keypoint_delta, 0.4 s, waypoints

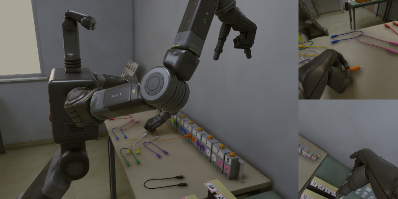R 251 82 699, 0 100 0, 94 0 33, 72, tips 15 -12 123, 15 106 124, 6 44 74, -10 40 66, -21 39 60. L 10 640 1378, -19 88 43, 91 0 42, 0, tips 18 -38 105, 19 -56 107, 6 -44 65, -10 -41 58, -21 -41 52. Base. Camera 652, 0 30 95, 100 -1 0

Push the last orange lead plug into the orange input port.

R500500500504500501496500498t500500500i500500500m500500501r500500501l500500500 L518473482454501473466501458t500499499i501503499m500500500r500500500l500500500
